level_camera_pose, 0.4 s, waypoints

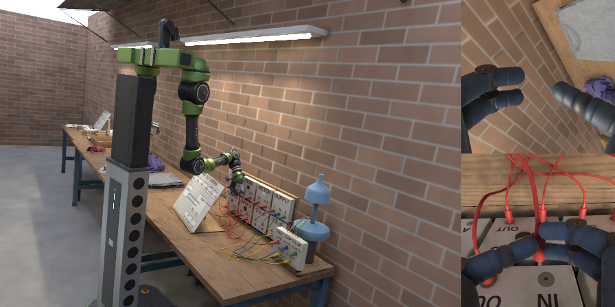R 121 627 1987, 8 100 5, -59 1 81, 2, tips 0 -9 126, 12 9 130, -12 11 131. L -485 390 2432, 54 66 52, -82 55 16, 24, tips 0 21 130, 12 -20 131, -12 -20 130. Base. Camera 808, 2 19 98, 99 -13 0
R530657747508600505441501581002t500500500i500500500m500500500 L379598858554566552418555516024t500500500i500500500m500500500 B500500500

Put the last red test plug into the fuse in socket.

R533657750505600504441500581000t500513491i500488493m500486491 L379597858554566552418555516025t500500499
